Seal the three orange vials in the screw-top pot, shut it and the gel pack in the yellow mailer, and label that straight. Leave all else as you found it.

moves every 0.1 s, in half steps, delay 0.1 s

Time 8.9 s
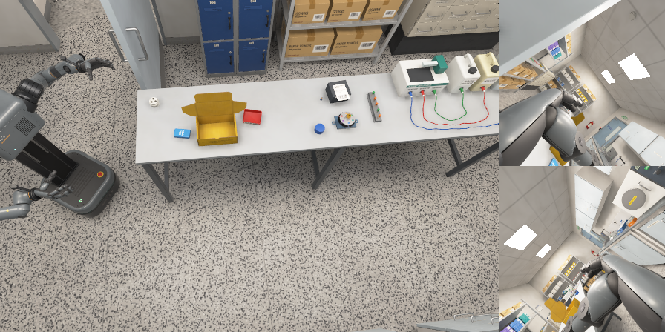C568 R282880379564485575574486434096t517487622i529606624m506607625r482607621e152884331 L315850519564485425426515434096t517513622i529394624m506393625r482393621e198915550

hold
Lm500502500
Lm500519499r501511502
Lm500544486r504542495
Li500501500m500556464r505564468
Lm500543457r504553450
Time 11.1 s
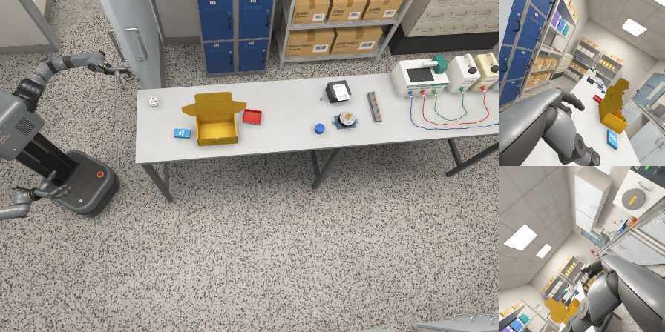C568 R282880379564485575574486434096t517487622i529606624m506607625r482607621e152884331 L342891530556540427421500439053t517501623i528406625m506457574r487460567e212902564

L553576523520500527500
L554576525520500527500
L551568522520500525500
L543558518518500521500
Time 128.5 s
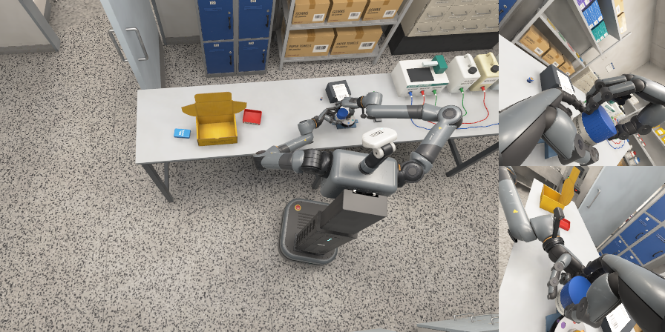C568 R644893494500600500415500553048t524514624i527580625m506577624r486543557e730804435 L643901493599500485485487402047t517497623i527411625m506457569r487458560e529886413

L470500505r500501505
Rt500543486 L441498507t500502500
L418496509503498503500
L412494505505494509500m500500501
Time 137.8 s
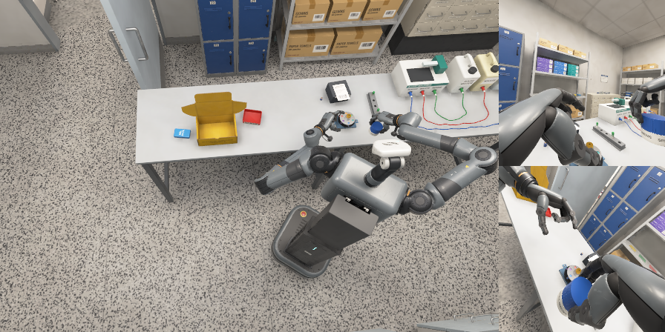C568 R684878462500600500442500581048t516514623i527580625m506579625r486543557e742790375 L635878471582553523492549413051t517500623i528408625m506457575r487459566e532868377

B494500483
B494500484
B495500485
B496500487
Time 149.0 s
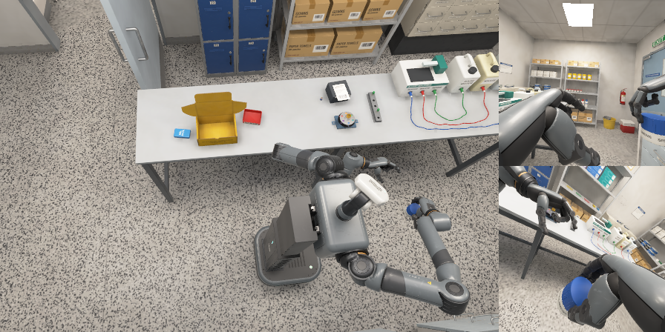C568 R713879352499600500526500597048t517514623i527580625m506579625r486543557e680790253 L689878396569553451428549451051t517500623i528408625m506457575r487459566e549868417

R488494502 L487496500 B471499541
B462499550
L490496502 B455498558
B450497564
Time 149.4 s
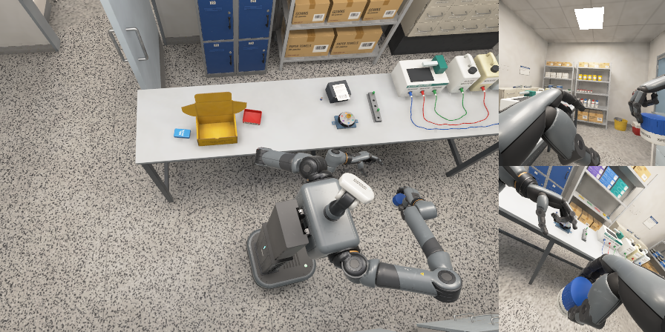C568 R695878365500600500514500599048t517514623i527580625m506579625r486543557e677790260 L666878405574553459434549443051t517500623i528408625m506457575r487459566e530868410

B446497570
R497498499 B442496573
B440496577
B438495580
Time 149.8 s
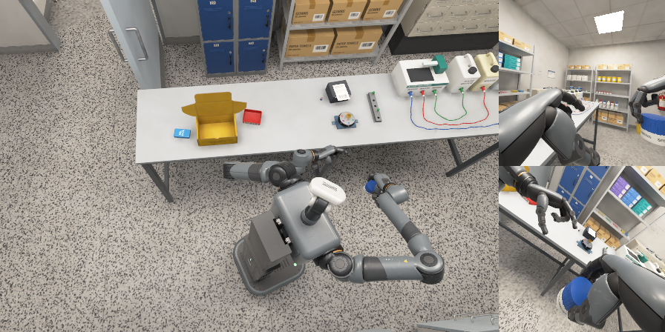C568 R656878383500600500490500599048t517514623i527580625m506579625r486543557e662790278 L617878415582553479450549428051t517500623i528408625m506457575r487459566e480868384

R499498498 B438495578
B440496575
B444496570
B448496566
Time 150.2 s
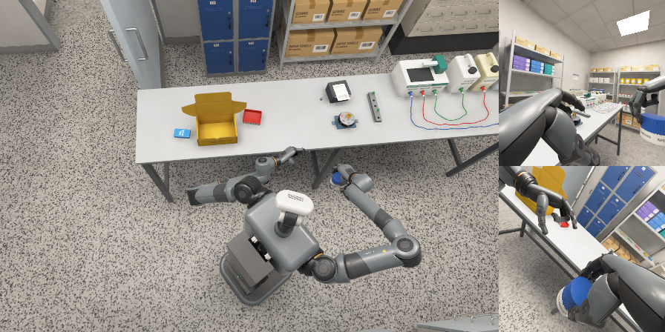C568 R615878390500600500467500595048t517514623i527580625m506579625r486543557e646790290 L570878412585553498468549419051t517500623i528408625m506457575r487459566e445868351

B453497560
B459498550
R504500499 B467498540
B474499532
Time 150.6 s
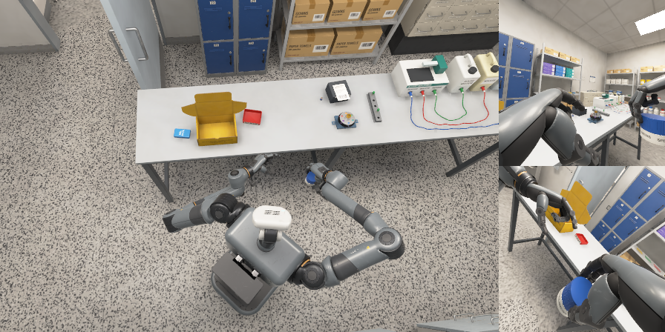C568 R586878389500600500452500588048t517514623i527580625m506579625r486543557e633790296 L538878404584553512481549415051t517500623i528408625m506457575r487459566e424868323

L507502502 B483499521
B492499509
R508502504 L508502504 B499499504
B502499504
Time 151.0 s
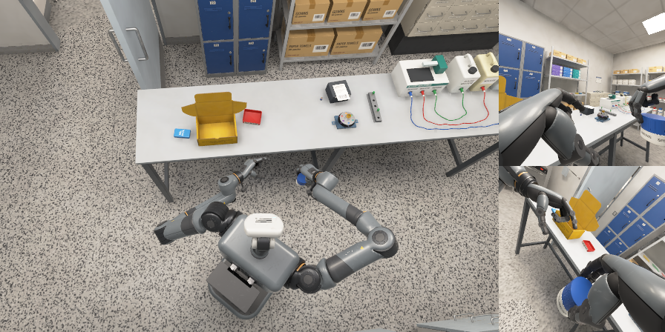C568 R580878387500600500449500586048t517514623i527580625m506579625r486543557e630790296 L531878401583553515485549414051t517500623i528408625m506457575r487459566e420868316

B503499507
B503499510
B504499512
B505499514
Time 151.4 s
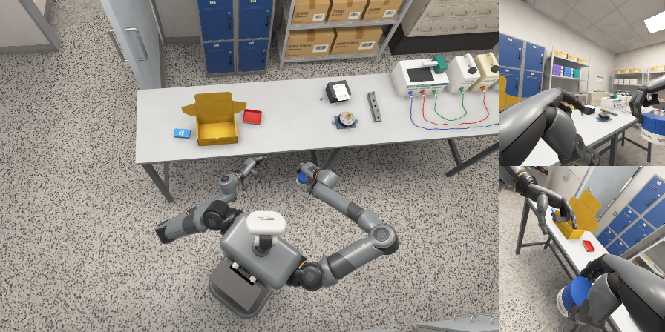C568 R579878390500600500448500585048t517514623i527580625m506579625r486543557e630790299 L530878403583553517486549414051t517500623i528408625m506457575r487459566e421868316

B506499515
B506499516
B507499516
B507499517
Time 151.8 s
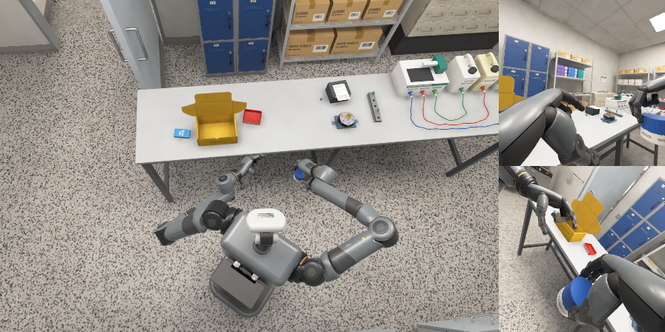C568 R576878395500600500444500583048t517514623i527580625m506579625r486543557e631790307 L527878406582553520490549413051t517500623i528408625m506457575r487459566e421868314

B508499518
B508499519
R500500500 B508499519
B507499519
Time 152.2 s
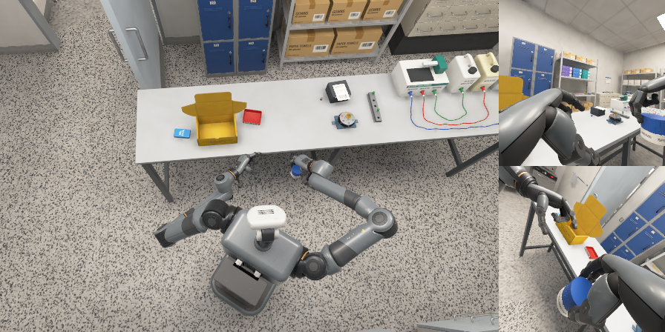C568 R572878400500600500440500580048t517514623i527580625m506579625r486543557e631790313 L523878408581553524494549413051t517500623i528408625m506457575r487459566e421868313

B507499518
B507499517
B507499515
B506499514
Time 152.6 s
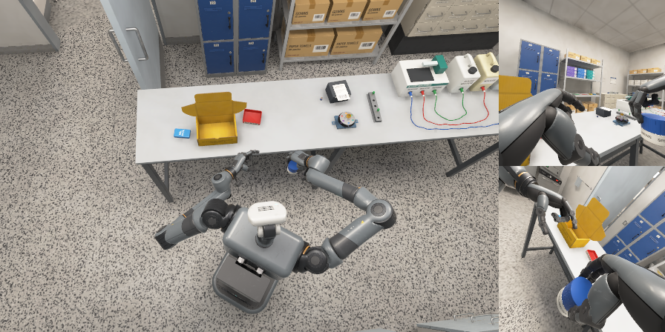C568 R568878406500600500436500577048t517514623i527580625m506579625r486543557e631790323 L518878412580553528498549413051t517500623i528408625m506457575r487459566e421868310

B505499512
B504499510
B503499507
B502499505
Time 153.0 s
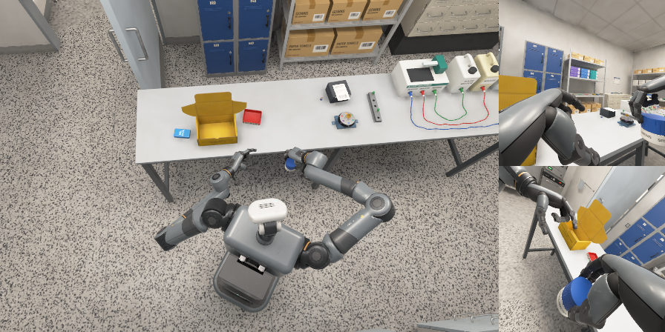C568 R565878409500600500434500575048t517514623i527580625m506579625r486543557e631790328 L515878413579553531501549413051t517500623i528408625m506457575r487459566e422868309

hold
B501499500
B502499501
B503499504
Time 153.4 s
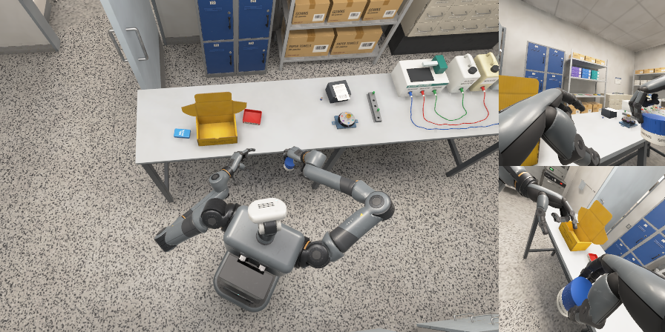C568 R565878410500600500433500575048t517514623i527580625m506579625r486543557e631790329 L514878413579553531501549413051t517500623i528408625m506457575r487459566e422868308

B504499509
B505499513
B506500515
B506500517
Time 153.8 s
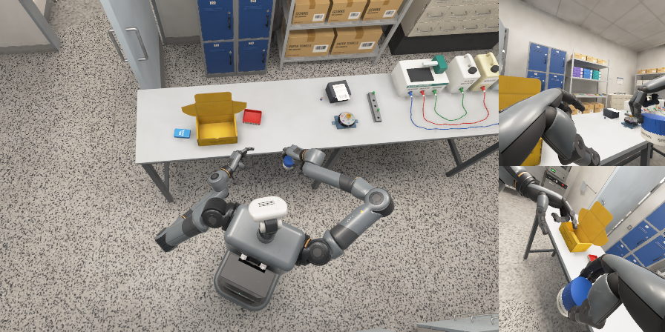C568 R563878412500600500432500573048t517514623i527580625m506579625r486543557e631790332 L513878415578553533503549413051t517500623i528408625m506457575r487459566e422868308

B507500518
B508500518
B508500518
B508500519
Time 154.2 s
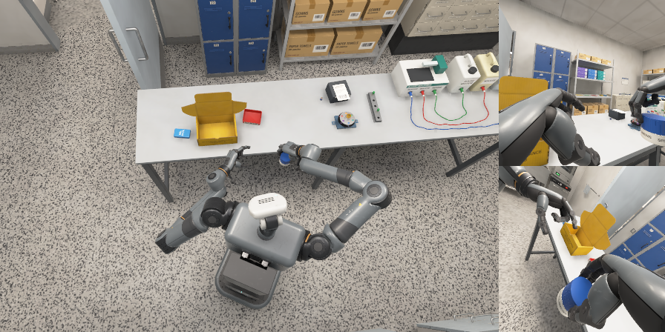C568 R558878417500600500428500569048t517514623i527580625m506579625r486543557e630790342 L507878417576553537508549413051t517500623i528408625m506457575r487459566e423868306

B508500519
B507500518
B506500517
B505500514
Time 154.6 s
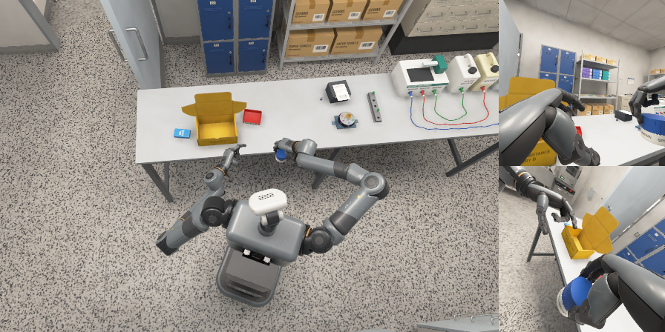C568 R553878422500600500425500566048t517514623i527580625m506579625r486543557e628790350 L502878419574553541512549414051t517500623i528408625m506457575r487459566e423868304

B505500511
B504500507
B502500504
B501500502
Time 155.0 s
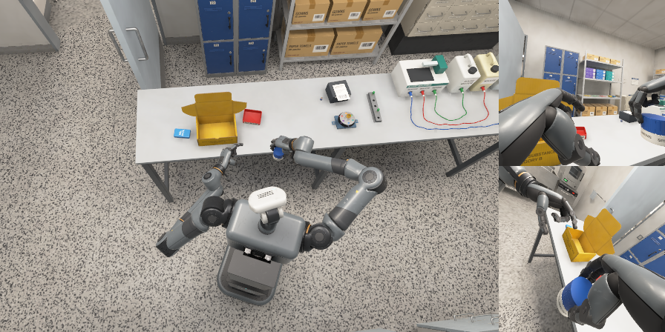C568 R550878424500600500423500564048t517514623i527580625m506579625r486543557e627790354 L500878420573553543515549414051t517500623i528408625m506457575r487459566e424868302

B501500501
B502500502
B503500505
B504500508
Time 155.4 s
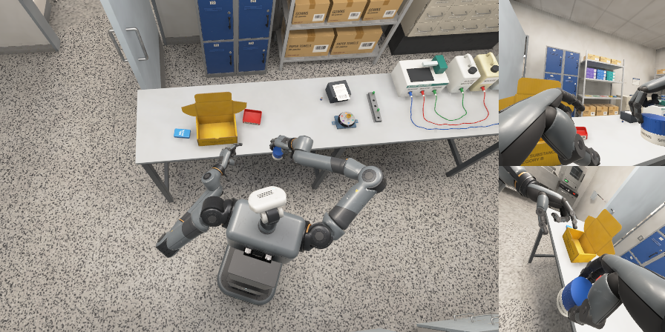C568 R549878425500600500423500563048t517514623i527580625m506579625r486543557e627790356 L499878420573553543515549414051t517500623i528408625m506457575r487459566e424868302

B505500512
B506500514
B506500516
B507500517
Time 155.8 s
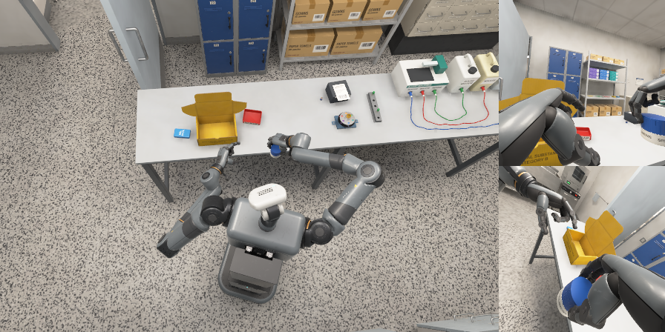C568 R545878428500600500420500560048t517514623i527580625m506579625r486543557e626790362 L495878422571553546518549415051t517500623i528408625m506457575r487459566e425868301

B507500518
B508500518
B508500518
B508500518
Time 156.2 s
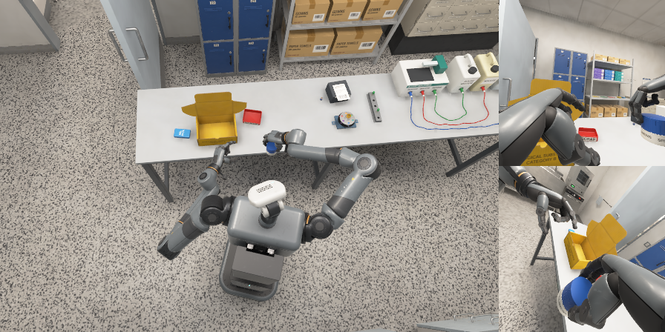C568 R541878431500600500418500557048t517514623i527580625m506579625r486543557e624790368 L491878423569553549522549416051t517500623i528408625m506457575r487459566e425868300

B507500517
B506500515
B505500513
B505500511
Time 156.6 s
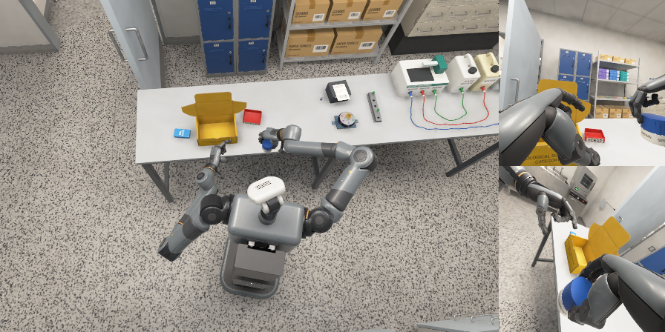C568 R535878435500600500415500553048t517514623i527580625m506579625r486543557e621790377 L485878425567553552526549417051t517500623i528408625m506457575r487459566e426868297

B504500508
B503500506
hold
hold
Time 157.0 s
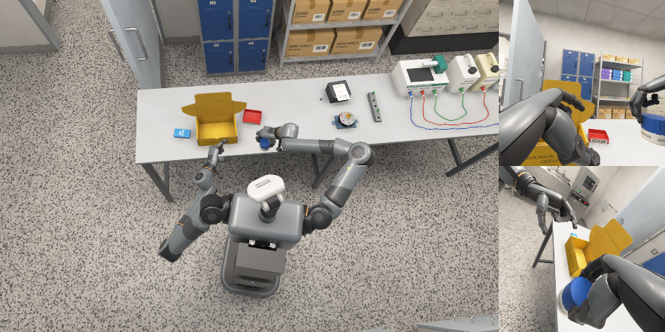C568 R532878437500600500414500551048t517514623i527580625m506579625r486543557e620790380 L483878425566553554528549417051t517500623i528408625m506457575r487459566e427868297

B501500501
B502500504
B504500507
B505500510
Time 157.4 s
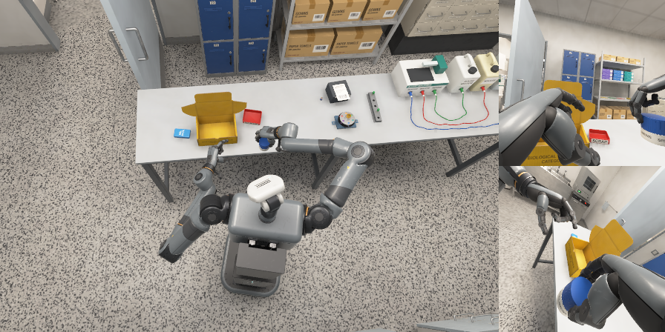C568 R531878437500600500413500550048t517514623i527580625m506579625r486543557e619790382 L482878425565553554529549418051t517500623i528408625m506457575r487459566e427868296

B506500513
B506500516
B507500517
B507500517
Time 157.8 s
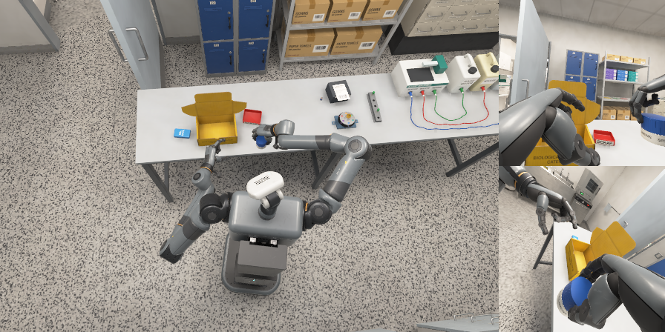C568 R526878440500600500411500546048t517514623i527580625m506579625r486543557e616790388 L478878426563553557532549419051t517500623i528408625m506457575r487459566e428868295

B507500517
B508500518
B508500517
B507500517
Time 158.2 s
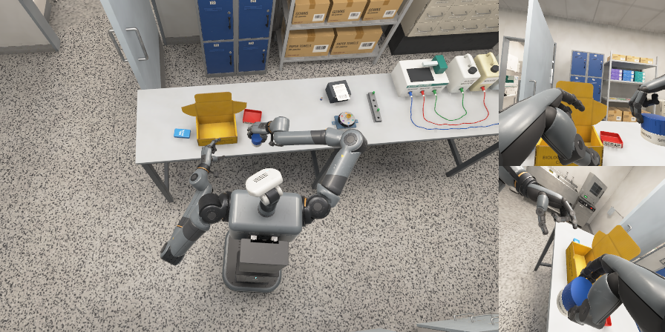C568 R520878443500600500409500542048t517514623i527580625m506579625r486543557e613790396 L472878427560553560536549421051t517500623i528408625m506457575r487459566e429868293

B506500515
B506500513
B506500511
B504500509
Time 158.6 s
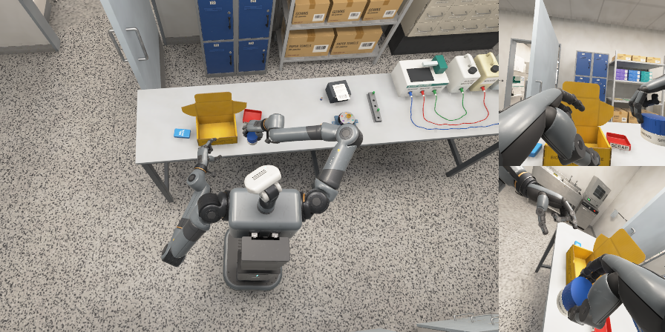C568 R515878445500600500408500538048t517514623i527580625m506579625r486543557e609790402 L468878427557553562540549422051t517500623i528408625m506457575r487459566e430868292

B503500506
B502500503
hold
B501500501
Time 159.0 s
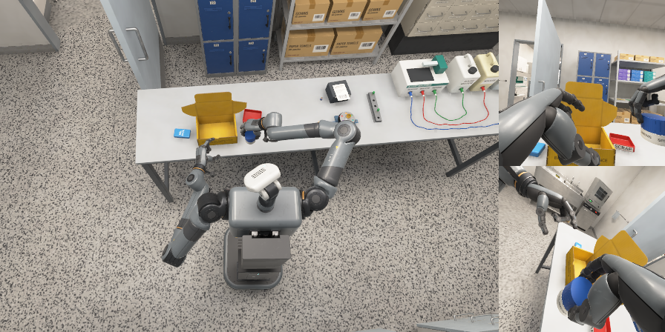C568 R513878446500600500407500537048t517514623i527580625m506579625r486543557e608790404 L466878427556553563541549423051t517500623i528408625m506457575r487459566e431868291

B502500503
B503500506
B504500510
B505500513
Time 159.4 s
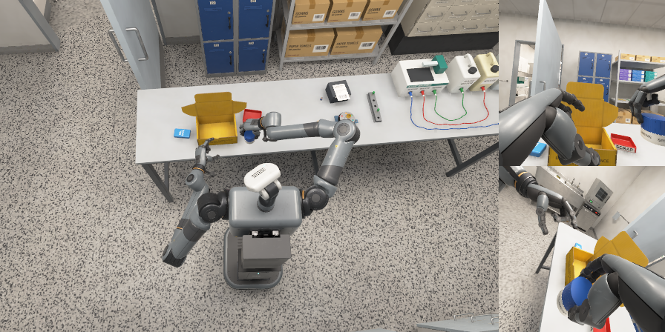C568 R511878447500600500406500535048t517514623i527580625m506579625r486543557e607790407 L465878427555553564542549423051t517500623i528408625m506457575r487459566e431868291

B506500515
B507500516
B507500516
B507500517
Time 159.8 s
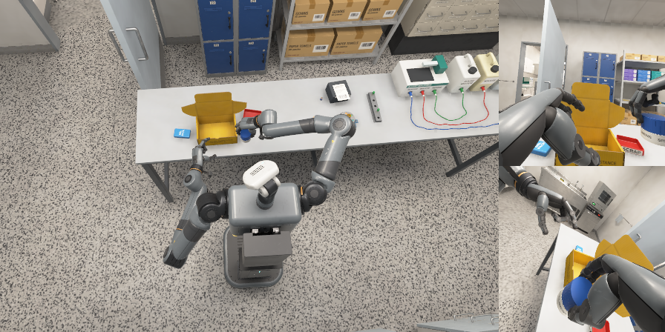C568 R505878449500600500405500531048t517514623i527580625m506579625r486543557e603790413 L460878427552553567545549425051t517500623i528408625m506457575r487459566e432868290

B508500517
B508500517
B507500517
B507500515
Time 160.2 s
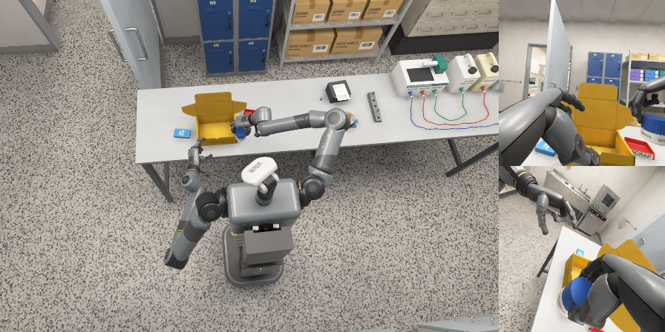C568 R499878451500600500404500527048t517514623i527580625m506579625r486543557e599790418 L455878427549553569548549427051t517500623i528408625m506457575r487459566e434868289

B506500513
B505500511
B504500510
B504500507
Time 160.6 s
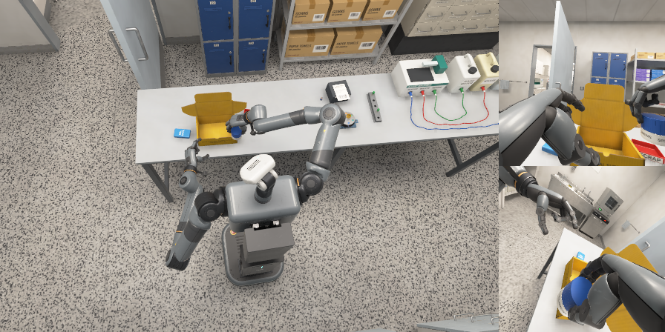C568 R494878452500600500403500523048t517514623i527580625m506579625r486543557e594790425 L450878427546553571552549430051t517500623i528408625m506457575r487459566e435868287

hold
B501500501
B501500501
B502500503
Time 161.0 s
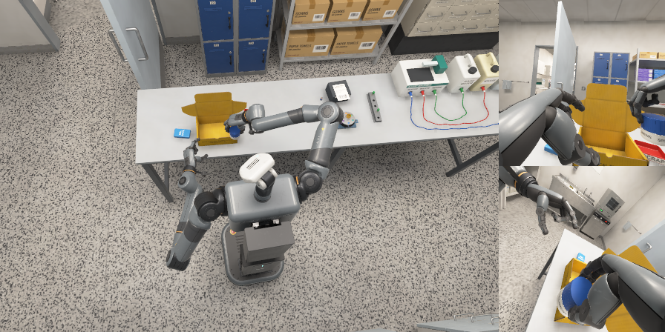C568 R492878453500600500402500522048t517514623i527580625m506579625r486543557e593790426 L449878427546553571552549430051t517500623i528408625m506457575r487459566e435868287

B503500506
B504500510
B505500514
B507500516
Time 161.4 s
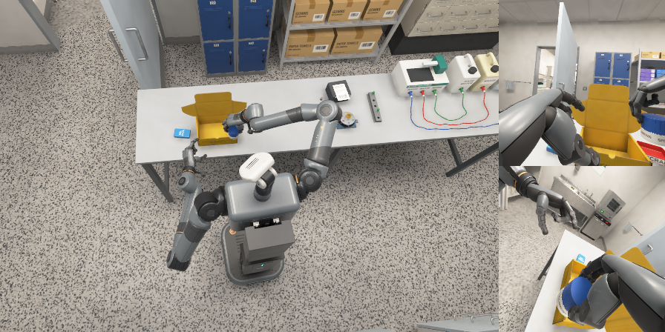C568 R489878453500600500402500519048t517514623i527580625m506579625r486543557e590790429 L447878426544553572554549431051t517500623i528408625m506457575r487459566e436868286

Ri499477496m499480494 B507500516
B507500517
B507500517
B508500517
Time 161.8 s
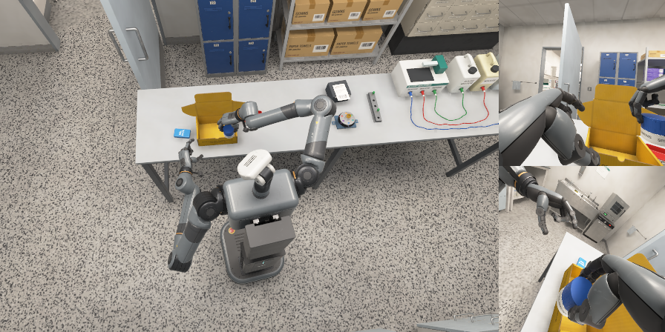C568 R483878454500600500401500515048t517514623i527580625m506579625r486543557e586790434 L442878425541553574557549434051t517500623i528408625m506457575r487459566e437868285

B507500515
B506500514
B505500512
B505500509
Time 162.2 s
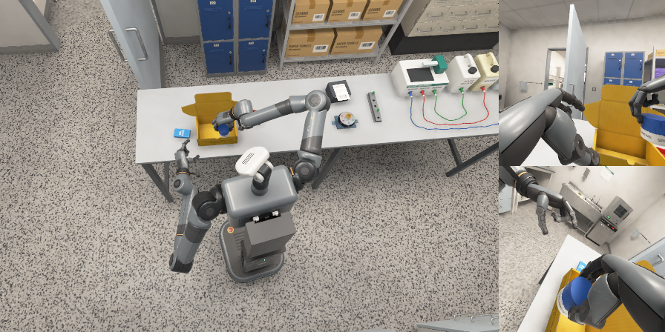C568 R476878455500600500401500510048t517514623i527580625m506579625r486543557e580790441 L437878424537553576560549437051t517500623i528408625m506457575r487459566e439868284

B503500506
B502500503
hold
hold
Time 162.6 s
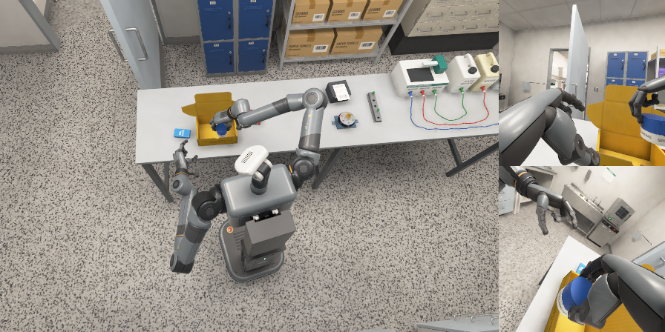C568 R474878456500600500400500509048t517514623i527580625m506579625r486543557e578790442 L435878424536553577561549438051t517500623i528408625m506457575r487459566e440868284

hold
B500500500
Lt500503501i500497500m500499510
Lt500507500i501491499m500488531
Lt500511499i501489499m500459546
Lt500510498i501490498m500446539
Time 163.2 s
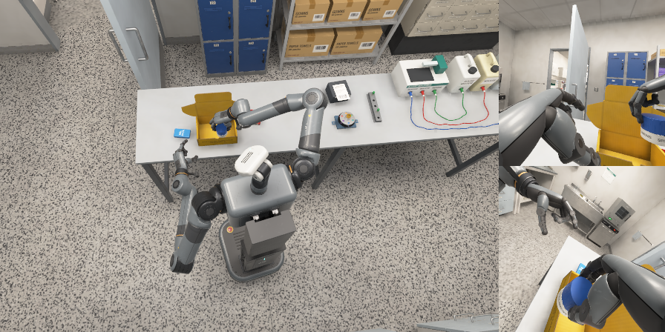C568 R474878456500600500400500509048t517514623i527580625m506579625r486543557e578790442 L435878424536553577561549438061t517504624i528402625m506453595r487459566e440868284

Lm500449520
Lm500470503
Lm500486499
hold
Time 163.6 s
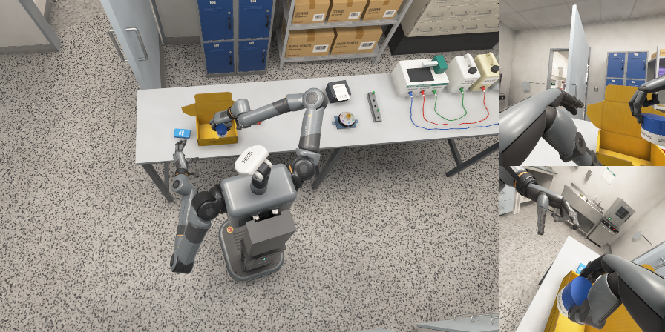C568 R474878455500600500400500509048t517514623i527580625m506579625r486543557e578790442 L435878424536553577561549438096t517513622i529398625m506396625r487459566e440868284

hold
hold
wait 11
R500508513500510500500 L492512518492506507500t500492502i500500499m500502500
R501520525500522500500 L483522536484510514500t500489502i500503500m500508500
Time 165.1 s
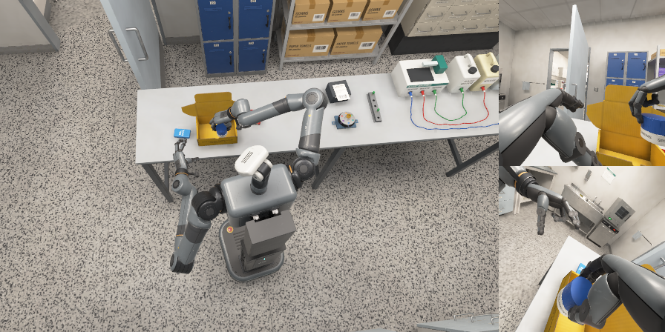C568 R474878456500600500400500509048t517514623i527580625m506579625r486543557e578790443 L435878424536554576561549437096t517513622i529398625m506393625r487459566e436867285

R501530536500530500500 L474528550479514518500i500503500m500512500
R500534545500534500500 L470534558477514519500i500501499m500505500
R502534546500536500500 L470534558476514522500i500498498m500505500
R504532545500536500500 L473532555474516522500
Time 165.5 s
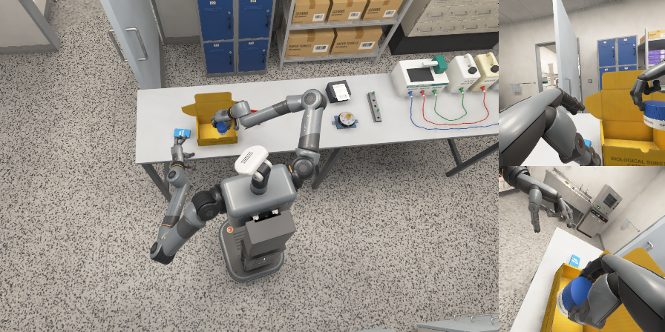C568 R474885464500600500405500532048t517514623i527580625m506579625r486543557e578798446 L430886435535569563547545424081t517502624i528406627m506402625r487459566e411857300

R503532544501536502500 L473530555474516522500
R502530540501534502500e493538511 L471532555476514522500i500501499e429418603
R502528535500530500500 L469532554476514522500t500495500i500501500m500503500
R500522530500522500500t506543485i499477495m499479494 L464532554476514522500t500499500i500502500m500501500
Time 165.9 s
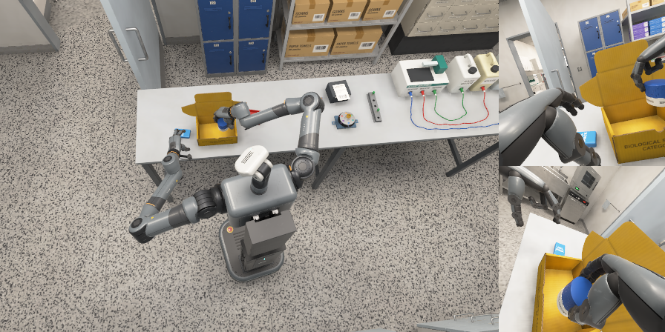C568 R475891473500600500417500555048t517515623i527580625m506579625r486543557e577806448 L426894447529585544530536412081t517502624i528404625m506405625r487459566e395840322

R500512517500512500500 L467532555476514522500m500499500e477460594
L473530555476514522500t500503500m500499500
R502498499 L478532555473516520500m500499500
L476532556473516520500
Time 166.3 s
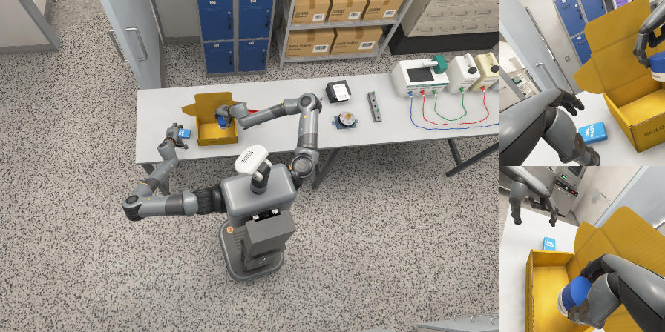C568 R475894476500600500421500562048t518515623i527580625m506579625r486543557e576808448 L419902459519595525514523404080t517501624i528405625m506405625r487459566e392832342

L478532557475516520500
L478532555475516520500
L480530550479514518500
L486524542482512515500e519496568
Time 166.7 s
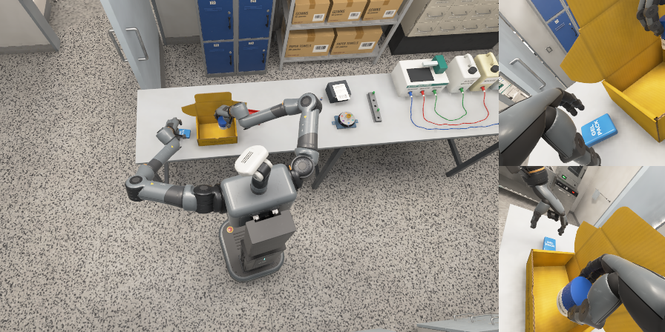C568 R475894476500600500421500562048t518515623i527580625m506579625r486543557e576808448 L414910470506600506500506400080t517502624i528405625m506405625r487459566e394831361

L493512522489506510500e513496540
L498500507498502505500
hold
hold
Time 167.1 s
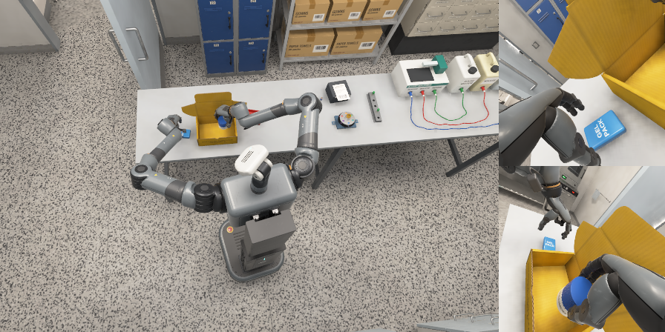C568 R475894477500600500421500562048t518515623i527580625m506579625r486543557e576808448 L413912475500600500496500400080t517502624i528405625m506405625r487459566e396830367

hold
hold
hold
Rt504543485i499477495m499480494
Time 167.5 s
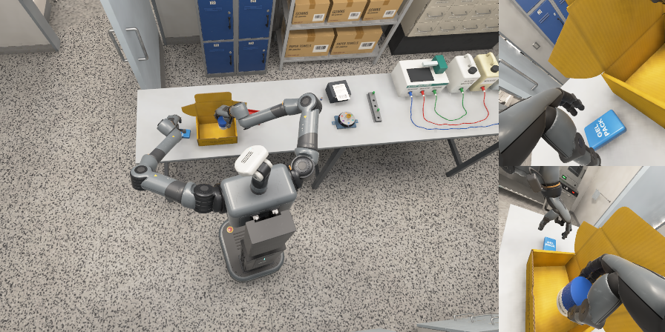C568 R475894476500600500421500562048t518515623i527580625m506579625r486543557e576808448 L413912475500600500496500400080t517502624i528405625m506405625r487459566e396830367

R502498499
hold
R502498499
Ri499477495m499479494
